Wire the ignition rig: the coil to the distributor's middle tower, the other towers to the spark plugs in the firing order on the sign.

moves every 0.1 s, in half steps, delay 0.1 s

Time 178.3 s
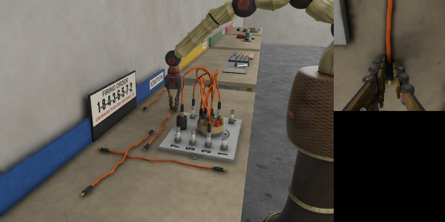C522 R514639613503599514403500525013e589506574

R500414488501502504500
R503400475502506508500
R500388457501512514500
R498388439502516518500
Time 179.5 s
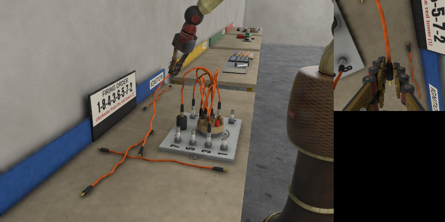C522 R511580577468591524424460551013e616456549

R504426395503522534500
R504436389501522536500
R507450384502524540500
R507458380502524542500
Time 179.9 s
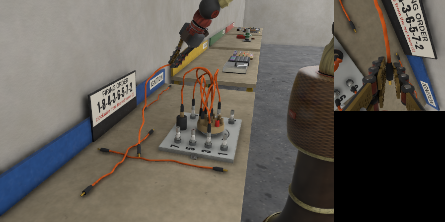C522 R511565555451580533445442560013e630450537

R510470378503522544500
R510476378501522545500
R511480380501522545500
R509480380501522545500
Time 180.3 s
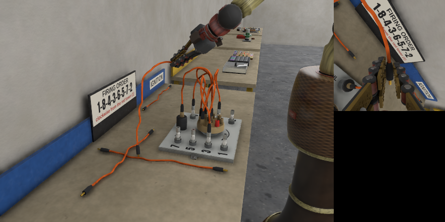C522 R513560529435561545477428565013e641459526

R508482378503524546500
R508484378503524546500
R512494387501524547500
R515504401499526547500
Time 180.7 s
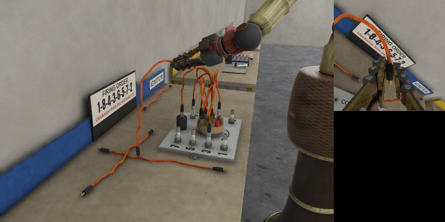C522 R514556503427538558512424564013e640471511

R520522425497528545500
R521540451494528544500
R526562478494530542500
R532584506490534543500
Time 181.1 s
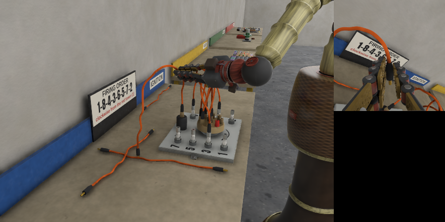C522 R517562487432516571547435560013e633489495

R536604529486534542500
R538612546484534540500
R537612552481532538500
R537612552475530540500
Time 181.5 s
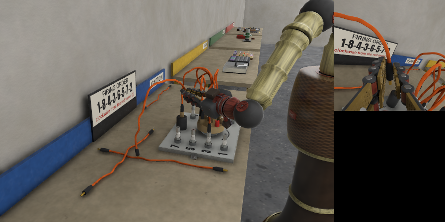C522 R524584493449506586577459549013e625512487

R536606546473524538500e465574491
R531590535472518534500e469540486
R525568526475512527500e478526490
R518548519480508520500
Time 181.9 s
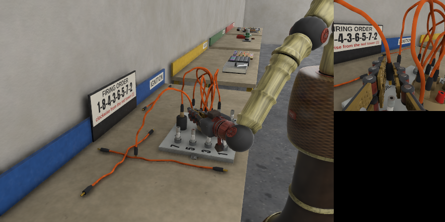C522 R530605501461509592591489540013e619527485

R513528514486506513500
R507510507
R503500504496500503500
R500498502498500500500
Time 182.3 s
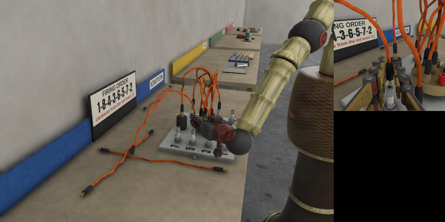C522 R532611503464514592593499537013e619529485

hold
hold
hold
hold
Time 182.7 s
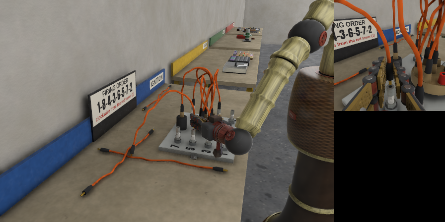C522 R532611503464514592593500537013e618529485

R503494505
hold
hold
R503496504
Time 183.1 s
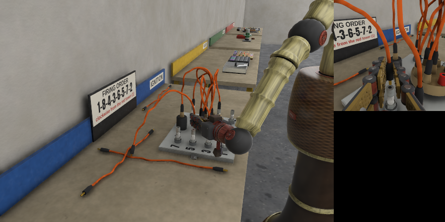C522 R532611503464514592593500537013e619529485

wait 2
R500502502500500502500
R500508502
R501512504500500502500
R500508502
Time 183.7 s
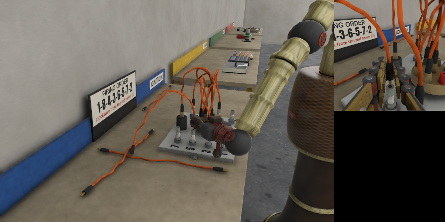C522 R532612503464514592593500536013e618530485

R503510504
R503510504
R503506504
hold
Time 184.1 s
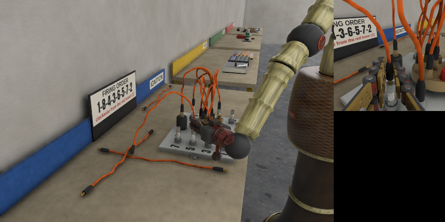C522 R532615503464513592593501537013e618533485

hold
R501514504
R501522506e491518494
R501520506e488512492
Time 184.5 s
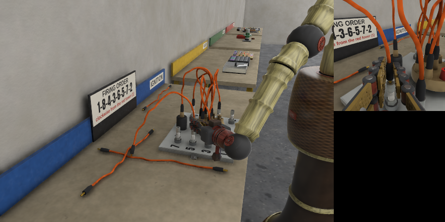C522 R532615503464513592593501536013e617534485

R501516506496498499500e489506496
R501518506e493506497
R501518506e495508497
R501520506
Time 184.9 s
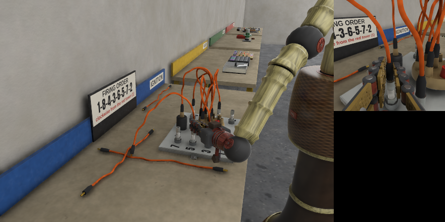C522 R532616503464512592593501536013e616535484

R501520506
R501522506
hold
R501520506
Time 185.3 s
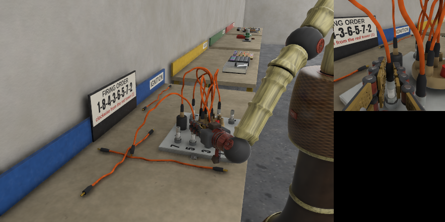C522 R532617503464512593593501536013e615535483

R501520506
hold
R501522506
hold
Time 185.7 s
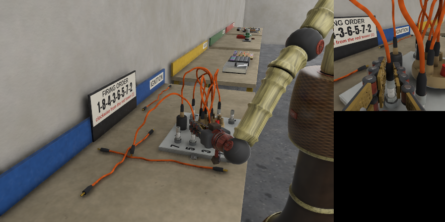C522 R532617503464511593593501536013e615536483

R501520506
R503508505496498499500
R503496504
R503494504
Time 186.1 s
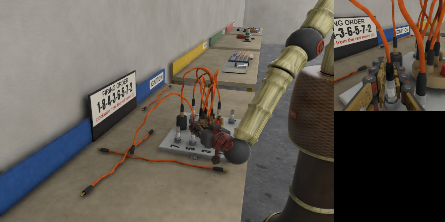C522 R532617503464511593593501536013e615536483

hold
hold
hold
R502494502500500500514
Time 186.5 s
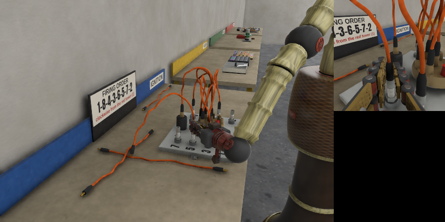C522 R532617503464513592593501537013e616534484

hold
hold
hold
hold
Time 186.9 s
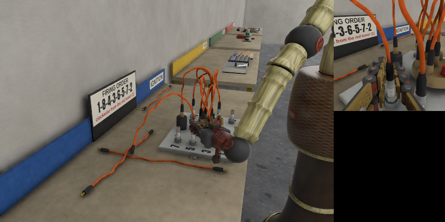C522 R532617503464513592593501537013e616533484

hold
hold
hold
hold
hold
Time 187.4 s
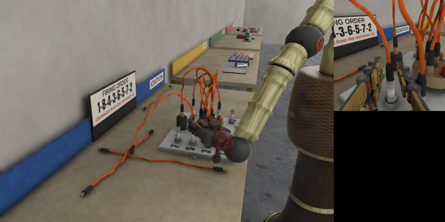C522 R532617503464513592593501537027e616533484

R511486484
R519474464498500500500
R524454444491500498500
R524442444482500493500
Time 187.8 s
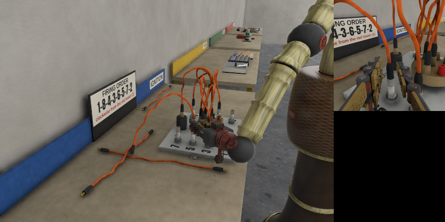C522 R534614498463514592593501537027e617532482

R510436467469502488500
R498442500460502482500
R490434510451502479500
R494420499447502478500
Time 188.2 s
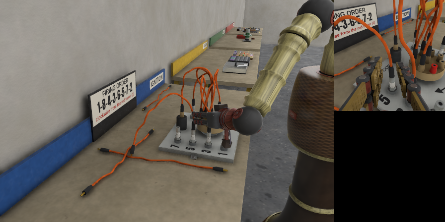C522 R535601493466542584593500537027e622506486

R502410489444502476500
R510410488442502477500
R511420494447502478500
R511434502455502480500
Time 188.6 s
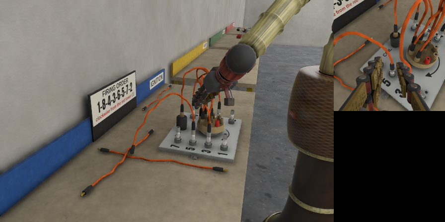C522 R535586490474573564593501536027e627485496

R507454507466502484500
R505466505476500491500
R505480503487500495500
R505490503
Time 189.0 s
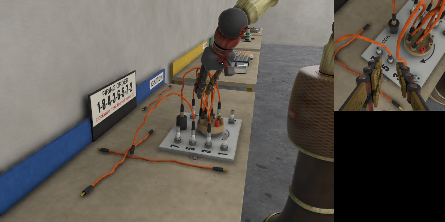C522 R536577491481587545593501537027e632471507

hold
hold
hold
B501502500
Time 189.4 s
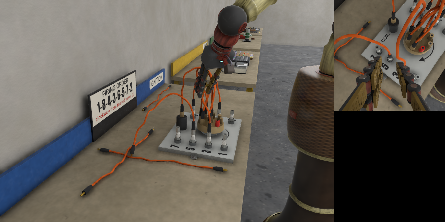C522 R536577491482587545593500536027e632471507

B503508500
B506516500
B509524500
B512532500
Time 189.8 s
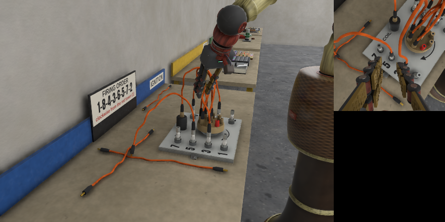C522 R535576487482588545593501536027e630471503

B515540500
B517547500
B520553501
B522558501
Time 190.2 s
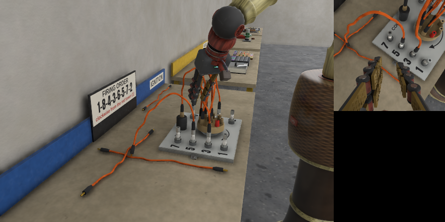C522 R529577469482587545593500536027e625471487

B523562501
B524565500
B525567500
B526569500
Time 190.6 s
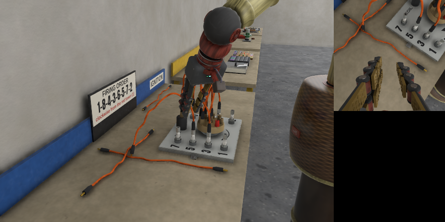C522 R520577442482587545593500536027e616471462

B526569501
B525568501
B524566500
B523563500
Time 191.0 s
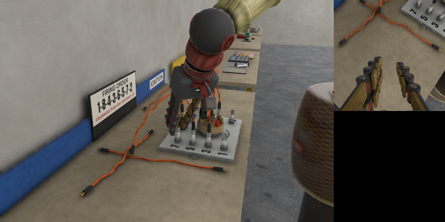C522 R509577410482587545593500536027e604471426

B522559500
B520554501
B518548501
B516542500
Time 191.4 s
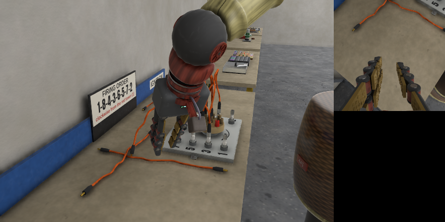C522 R502577389482587545593500537027e598471408

B513535500
B510527500
B507519500
B504511500
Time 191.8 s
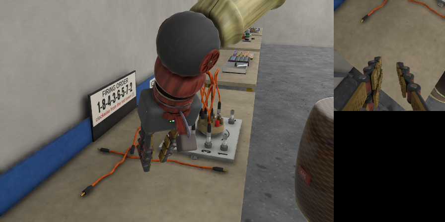C522 R497577375482587545593500537027e593470393

hold
hold
hold
hold
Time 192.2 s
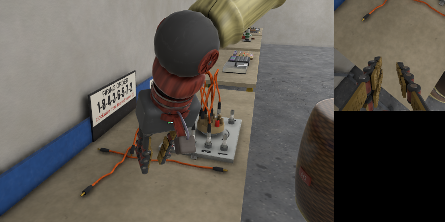C522 R497576374482587545593501537027e592470390

hold
hold
hold
hold
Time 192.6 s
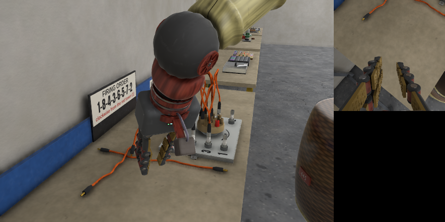C522 R497577373482587545593500537027e592471389

hold
hold
R496504523500506500500
R487512547500512500500
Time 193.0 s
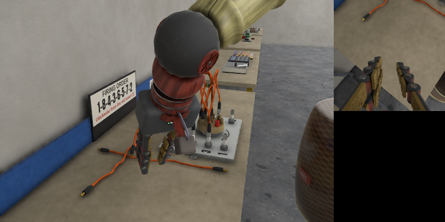C522 R497577374482587545593500536027e592471390

R478524576502518500500
R470528596502522502500
R469534610502526502500
R466534617502528502500
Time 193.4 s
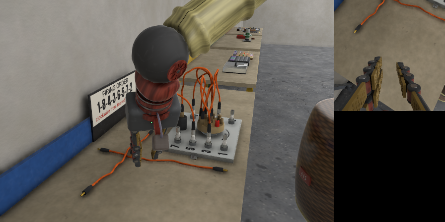C522 R491583390489587548597500523027e586474393

R467538619502528502500
R467538619502528502500
R466540617504530501500
R466540617504530501500
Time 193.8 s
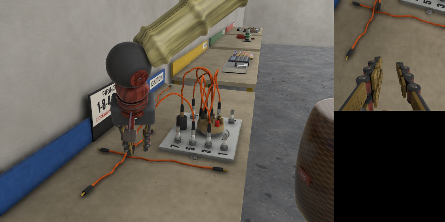C522 R484591415499586551600500502027e576480401

R467540619504530501500
R467538619502530502500
R467538619502528502500
R467538619502526502500
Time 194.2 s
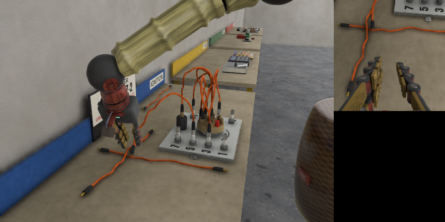C522 R477600439511585551598499480027e564491411

R465536619504526501500
R464534617504526501500
R465534613504524501500
R469536608502520502500
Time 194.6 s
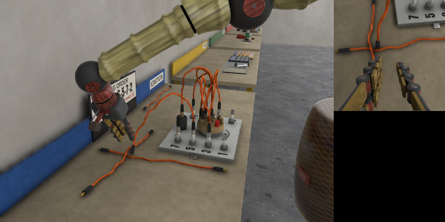C522 R468609466523584549591499459027e549509426

R480540592502516502500
R494544575502510502500e467570539
R506542550502504502500
R510530529
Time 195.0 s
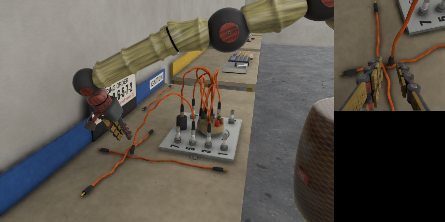C522 R465618482528583548587499451027e544520434

R508516511
hold
hold
Re484508499
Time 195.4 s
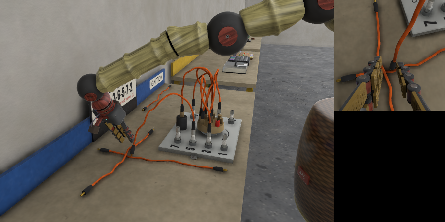C522 R466621485527583548587500451027e544522436

Re484508499
hold
hold
hold
